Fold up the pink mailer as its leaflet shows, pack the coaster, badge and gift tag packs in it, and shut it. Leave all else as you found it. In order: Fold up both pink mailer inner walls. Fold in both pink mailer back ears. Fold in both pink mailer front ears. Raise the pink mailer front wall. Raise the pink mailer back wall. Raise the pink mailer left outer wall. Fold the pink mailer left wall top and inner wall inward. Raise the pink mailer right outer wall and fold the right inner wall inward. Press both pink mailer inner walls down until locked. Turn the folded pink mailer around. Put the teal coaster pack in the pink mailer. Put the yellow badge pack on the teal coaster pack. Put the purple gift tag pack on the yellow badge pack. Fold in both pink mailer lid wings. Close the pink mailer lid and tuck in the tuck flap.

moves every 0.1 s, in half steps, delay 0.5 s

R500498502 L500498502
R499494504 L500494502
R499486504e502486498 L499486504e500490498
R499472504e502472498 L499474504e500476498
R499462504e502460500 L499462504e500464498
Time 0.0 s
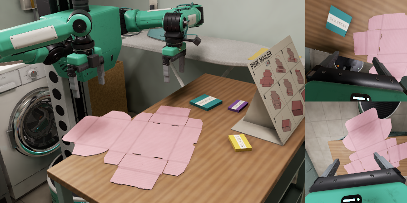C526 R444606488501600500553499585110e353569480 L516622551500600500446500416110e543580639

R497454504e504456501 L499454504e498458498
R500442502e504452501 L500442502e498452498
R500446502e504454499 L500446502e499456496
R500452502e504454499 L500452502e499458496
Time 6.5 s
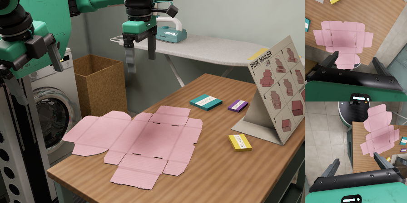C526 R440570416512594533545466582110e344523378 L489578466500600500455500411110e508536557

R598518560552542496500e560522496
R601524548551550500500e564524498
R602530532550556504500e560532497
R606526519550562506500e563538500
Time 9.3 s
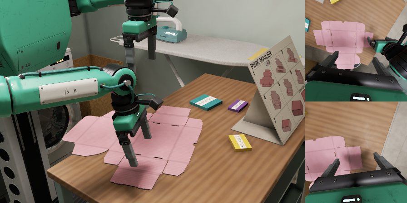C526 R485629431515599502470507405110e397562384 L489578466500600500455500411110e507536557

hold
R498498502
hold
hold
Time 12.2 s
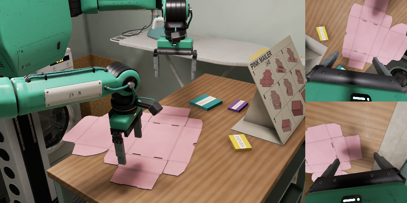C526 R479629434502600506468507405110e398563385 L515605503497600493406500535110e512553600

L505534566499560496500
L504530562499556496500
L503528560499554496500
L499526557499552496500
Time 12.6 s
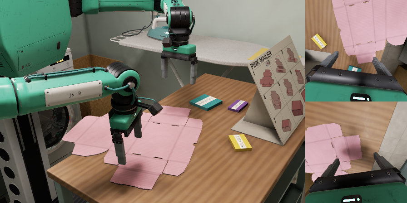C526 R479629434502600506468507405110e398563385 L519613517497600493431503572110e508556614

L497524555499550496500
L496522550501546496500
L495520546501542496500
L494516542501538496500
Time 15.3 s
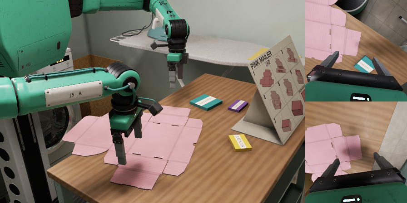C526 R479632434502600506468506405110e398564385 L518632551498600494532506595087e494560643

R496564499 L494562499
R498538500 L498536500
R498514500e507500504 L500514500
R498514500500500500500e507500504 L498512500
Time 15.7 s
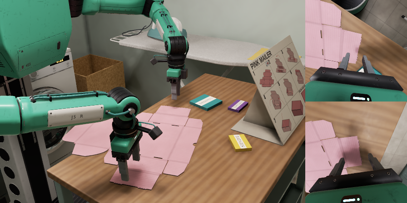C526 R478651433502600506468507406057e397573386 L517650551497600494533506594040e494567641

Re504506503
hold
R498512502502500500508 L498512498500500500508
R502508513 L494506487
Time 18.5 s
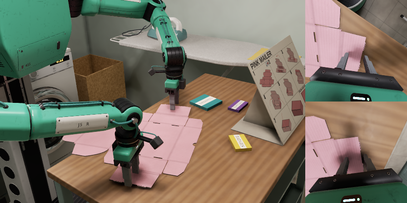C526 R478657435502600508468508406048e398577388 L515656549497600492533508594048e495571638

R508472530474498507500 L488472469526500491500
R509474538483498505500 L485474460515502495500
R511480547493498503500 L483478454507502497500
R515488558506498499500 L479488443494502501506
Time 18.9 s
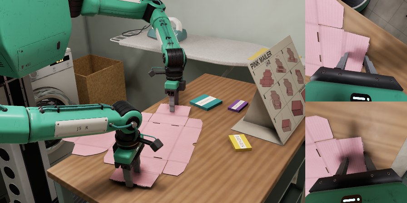C526 R479656437500600500467500406050e403575390 L515655546500600500532500595051e498571634

R519500569517498495507 L476500434482502507500
R520502563526500491510 L477500440476500509510
R518500565533500488500 L479500443467500512500
R512506553537500487489 L479506451463500511494
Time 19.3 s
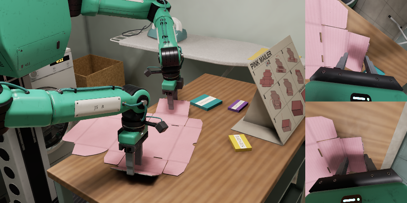C526 R480649441494598483467482407051e414571395 L513648542506598517531482593052e504569622

R508518542539500487500 L483512462463500511500
R506526530537500489500 L487520471465500511500
R506524522533500488500 L492522476465500511500
R503522515529500489500 L495520485472500509500
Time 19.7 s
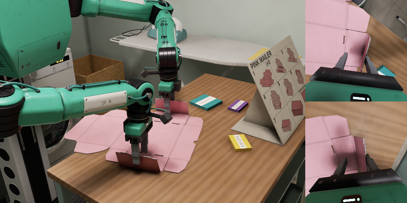C526 R485649454500600499468499405059e415575397 L509648529500600501533500594058e504572620

R500516508522500492500 L495514493478500506500
R499508504517500495500 L496508497483500505500
R498500500515500497500 L498498500485500505500
R494474491e485490485 L500470508e496484520
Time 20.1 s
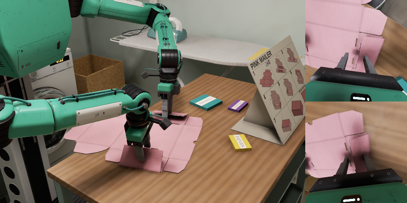C526 R487653461508597524469526408048e408582396 L507652522491597476532526591048e500577626

R490448478e484472477 L506444522e497466526
R484436458e473464470 L512436543
R473444442e460468468 L512444562
R449464439491500502500e452468466 L497462579511500498500
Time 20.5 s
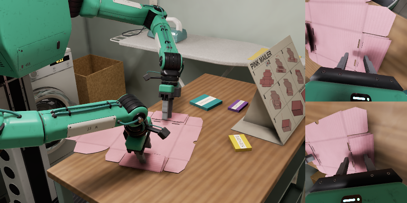C526 R487654462512592537470539413048e403586394 L506653521487592463530539587048e497579631

R426480449483500505500 L476478583520500494500
R413498485478500508500 L439496561522500494500
R410510521478500508500 L416512534522500494500
R422528542476500509500 L414530514524500492500
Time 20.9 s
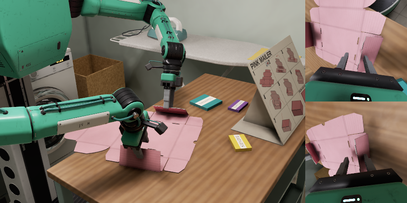C526 R484643454513592538470540413048e397579388 L509642530487591462530540586048e494571640

R439548543474500509500 L424546501526500491500
R462570535476500509500 L449568492526500493500
R482580527478500508500 L470580488522500494500
R493564515 L485564491513500496500
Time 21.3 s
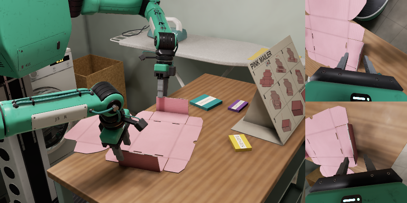C526 R468641450509596525469527409048e388575383 L498641543491596475531527591048e490567647

R497536506 L492536498
R496514501 L496514501500500498500
R496508501500500500500
hold
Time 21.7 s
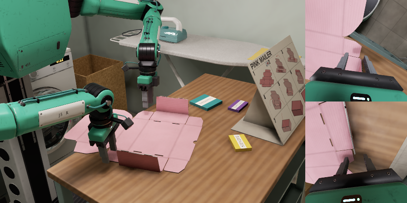C526 R459655458502600508467508406048e395581388 L487654542497600492532509594048e495576637

R496508501
R497508506502500500492 L496506501500500502492
R505506527 L496504501
R513504549 L494502499
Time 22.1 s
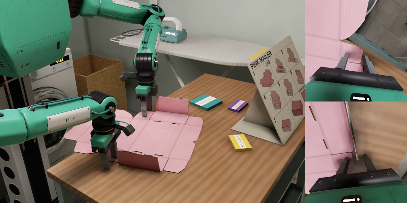C526 R459659458502600505468506406048e397583390 L487658541499600494533506594048e495578634

R512504551 L495500495
R508502534 L494500491
R503496515500500500500e518496510 L496496491502500498500
R502490509496500501500 L495490493505500497500e512494480
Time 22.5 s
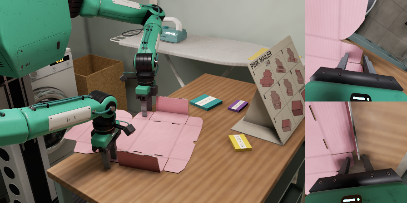C526 R460659460502600505467505406040e398583390 L487658541498600495533506594040e495578634

R502484511491500502500 L496484491509500498500e518492473
R502478511487500504500 L496476489513500496500e519498463
R502476513485500505500 L493474486515502495500e521502455
R503474515483500505500 L491474484518502493500
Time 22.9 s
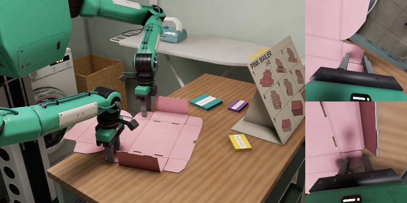C526 R461659466501600504467504406041e404585394 L486658541499600496532504595041e496579633

R505474517481500504500 L491474482518500493500
R503478515485498505500 L493478484515500495500
R497498493506498499500 L499500506496502501500
R489520471528500491500 L507522528472502509500
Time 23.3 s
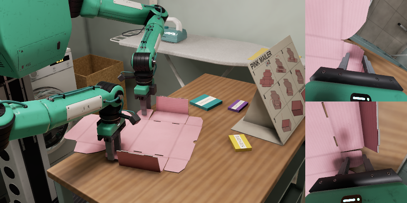C526 R462655467497600493467493406041e410582397 L486654540502600507532493594042e500578626

R489532473537500487500 L507532528461500513500
R493528493538500485500 L500528510461500513500
R502514511533500488500 L496514489467500510500
R506496520524500492500 L494496478476500508500
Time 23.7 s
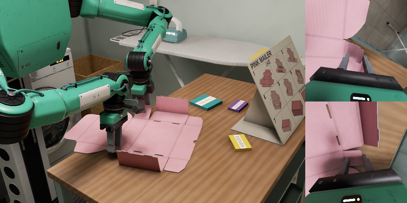C526 R462652468494599485468484407040e416580400 L486651539505599516532483593040e502578620

R508476522520500494500 L492476478480500506500
R504462521518500493500 L492462480483500505500
R506456530518500493500 L487456471483500505500
R509460536518500493500 L485460464482500507500
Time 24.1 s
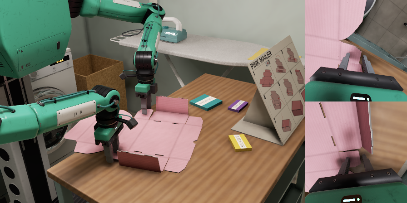C526 R461658465503599510468510406040e400584391 L486657542497599490533510594040e494577637

R511466537518500493500 L487466463482500507500
R511472539517500495500 L487470463482500507500
R513480545518500493500 L482480456480500506500
R514490552520500494500 L479490451480500506500
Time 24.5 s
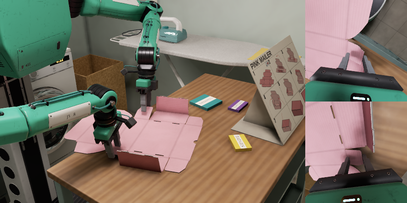C526 R463651469508597522468523408040e397583390 L485650538493597479532523592041e493575640

R514498552520500494500 L479498449480500506500
R513506547520500494500 L483506454481500504500
R512514541520500494500 L486516458480500506500
R509522536522500492500 L487522465480500506500
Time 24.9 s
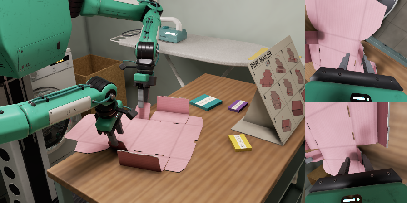C526 R466645477512594533469535412040e398584391 L482644530488593466530536588040e493575640

R507528526520500492500 L489528473480500506500e495518495
R505530517515500495500 L489530482485500505500
R502520511509500498500 L494520489491500502500
R499508504502500498500 L496508497498500500500
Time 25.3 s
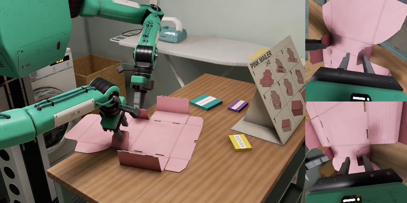C526 R469647487516587546471549417040e399590394 L479646520484587454528549582040e493580636

R495478493491500502500 L500478508509500498500
R490454478480500506500 L506452524518500493500
R484444456476500508500 L514444543522500492500
R477454440476500508500e501444472 L517454558524500492500
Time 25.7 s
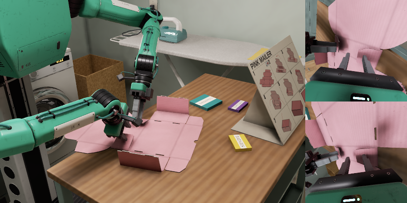C526 R470652492519581556474559423040e396596396 L477651515481581445526558577040e492583636

R478472445474500509500 L518472554528500491500
R490486455471500511500 L521484539531500490500
R527494456472500509500 L548492518528500491500
R564496454476500508500 L580496499522500492500
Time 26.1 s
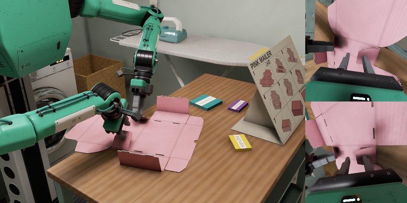C526 R469645487516587546472549418040e398590393 L479644520484587453528550582040e493578637

R582498455482500507500 L594498486517500495500
R588500456487500506500 L595500482515500495500
R588502456487500504500 L595500482511500494500
R587502454487500502500 L595502482511500496500e524492452
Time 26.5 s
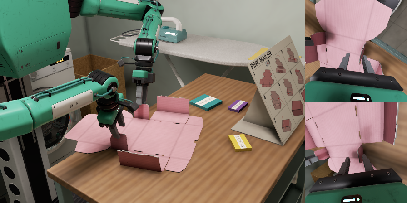C526 R469641476510595529469531410040e402581391 L486640528490595471531530590040e496573636

R587502454489500502500 L597504482511500496500e525490448
R585506451489500502500 L594508486511500496500
R570522444489500502500 L587524503509500494500
R548542440490500500500 L573542521509500494500
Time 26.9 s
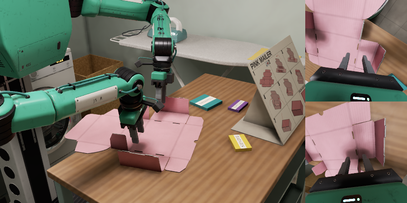C526 R487642466505598518468519407040e414577397 L506640525494598482532519593040e501572627

R523562443490500500500e509514516 L553562531509500496500
R507574456 L531572531507500497500
R499562473496500499500 L513560519
R498538489 L503534507
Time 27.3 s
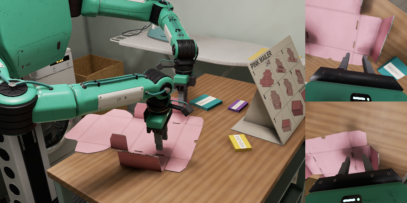C526 R504644456502599511468511406040e423576405 L526643522496599489532511594040e505571617

R498514500 L498514502
hold
hold
R501504515 L493502493
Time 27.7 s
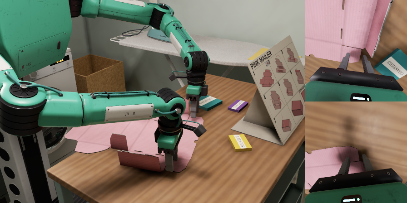C526 R508658446501600506468507406040e424580407 L535657528497600494533506594040e504576615

R505502525 L493500486
R506502530 L491500482
R504502523 L493500484
R501498515498500500500 L494496489502500498500
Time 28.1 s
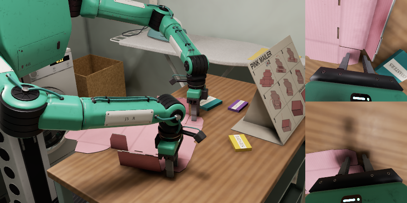C526 R508659446502600506468506406040e424580408 L535658528498600494533506594040e504576615

R498492508496500501500 L494490491507500497500
R498484508491500502500 L494482491511500496500
R500478510487500504500 L494476491513500494500
R502474513483500505500 L492472488515500495500
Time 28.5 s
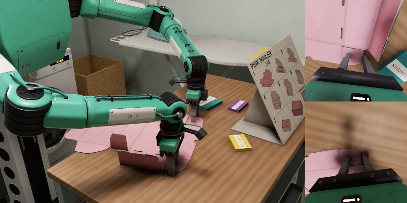C526 R509659450502600505468506405040e426581410 L534658526498600494532506594041e505577613

R501472515480500506500 L491472486518500493500
R502474519480500506500 L491474482520500494500e517480446
R503478515485500505500 L493480484517500495500e513482454
R495498495504500499500 L499496504496502501500e498500508
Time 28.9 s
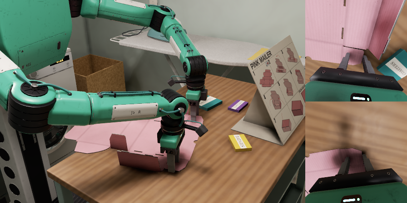C526 R509657451499600498468498405041e429579412 L534656525501600503532497595041e506575610

R487520473526500491500 L507520528474502509500e484514562
R487532473537500487500 L506532530463500511500
R496528489537500487500e454532464 L500528510461500511500
R502514511531500490500e474524485 L494512489467500510500
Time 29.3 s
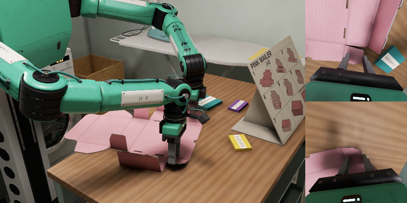C526 R510652452494598483468482407040e435574417 L533651523506598517531482593041e509571601

R506496522524500491500e485514493 L492496480476500508500
R504476523520498494500 L490476478482500507500
R504460519517500495500 L492462478483500505500
R505456527518500493500 L487456471483500505500
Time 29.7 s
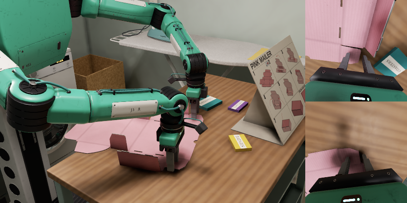C526 R508657449501600504468505406040e426580409 L534656527498600495533505594040e505575615

R507460536518500493500 L485458464482500507500
R511468539518498493500 L485466460482500507500
R513470539519500496500 L485470460483500505500
R512478545519500496500 L482480456483500505500
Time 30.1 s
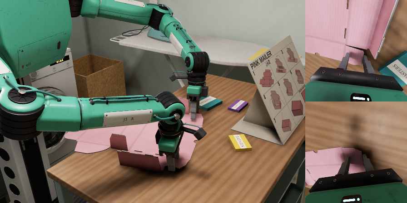C526 R510654451506598519468520407041e422581406 L534653524494598481531520593042e503575619

R512488551518500493500 L479490449480500506500
R512500551518500493500 L479500449480500506500
R513506547520500494500 L483506454480500506500
R512514541522500492500 L486514458480500506500
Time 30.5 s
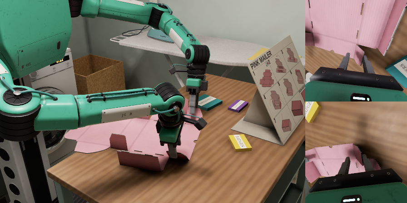C526 R512647459510595531469532411040e422581406 L531645517490595470530532590040e503575619

R511520537522500492500e498532518 L487522465478500506500
R507528526518500493500 L487528473480500506500
R505528517515500495500 L489528482485500505500
R500520510 L494520489e496514491
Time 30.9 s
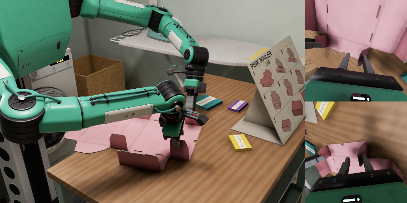C526 R515646469514589543471545416040e423586410 L527645506485589457529546584040e503579616

hold
R493478493491500502500 L500476508509500496500
R490454478483500505500 L506450522518500493500
R484444456476500506500 L514442543522500492500
